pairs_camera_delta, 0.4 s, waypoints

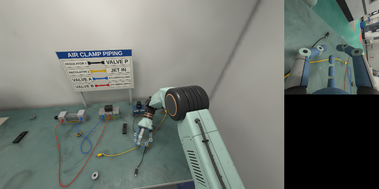R -12 280 599, -31 90 -31, -90 -39 -21, 30, tips 0 -23 147, 20 11 147, -20 12 147. Base. Head -7 38. Camera 1522, 0 -79 -61

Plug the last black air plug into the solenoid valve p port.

position x=-5 y=+67 z=-21 rotation rx=+1.4 ry=-9.6 rz=-7.9 grip=+1 index index_x=-1 index_y=-1 index_z=+0 middle middle_x=+0 middle_y=+0 middle_z=+0 | base forward=+0 left=+0 turn_left=+0.0
